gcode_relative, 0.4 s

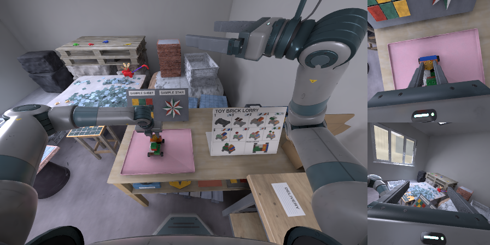R 552 -61 630, 64 76 -7, 77 -64 9, 128. L 585 178 103, 30 1 -95, 3 -100 0, 30. Head 0 47. Camera 135 0 712, 68 0 -73, 0 -100 0

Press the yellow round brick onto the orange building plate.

T2 G91 G1 X0.0 Y-0.1 Z0.0 A0.0 B0.0 C0.0 S41.1
